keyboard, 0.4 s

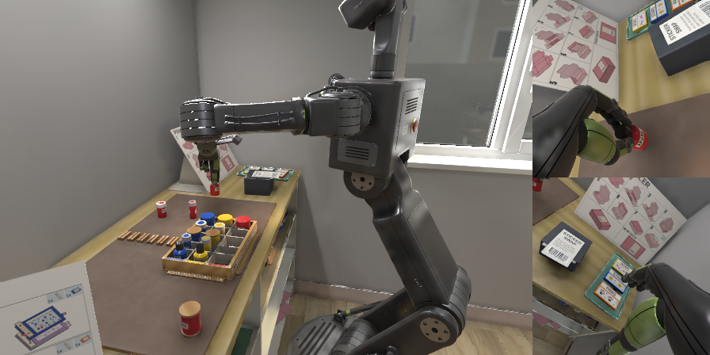R 194 251 1371, 1 100 0, -97 1 23, 96, tips 15 -12 123, 21 106 124, 4 106 125, -13 107 122, -28 104 102. L -189 390 1087, 1 100 0, 12 0 -99, 12, tips 15 -33 124, 23 -59 126, 6 -61 125, -10 -40 59, -21 -40 54. Base. Camera 1301, 0 33 94, 100 0 0

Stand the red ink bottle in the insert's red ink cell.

R> s1 L> d14 r20 s87 e2 x12 ring 0 -1 -1 little 0 -1 -2
